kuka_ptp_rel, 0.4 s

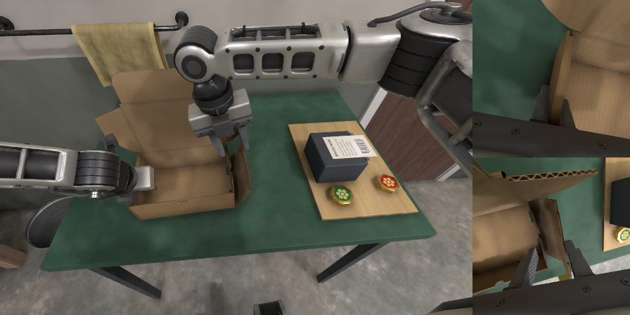R joints 90 14 -94 90 86 -99 76, 432 -49 144, 1 -23 -97, 1 -97 23, 45. L joints 92 43 -127 116 -137 55 -85, 442 186 18, 44 0 -90, 1 -100 0, 9. Torso joints 396. Base. Head -8 50. Camera 115 -11 485, 64 -9 -76, -14 -99 0

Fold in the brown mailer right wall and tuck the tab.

R: PTP_REL {A1 -2.48, A2 24.12, A3 4.24, A4 12.75, A5 2.32, A6 10.76, A7 -11.24}
L: PTP_REL {A1 0.08, A2 0.10, A3 -0.01, A4 0.07, A5 0.04, A6 -0.03, A7 -0.06}
L: GRIP(6.0)
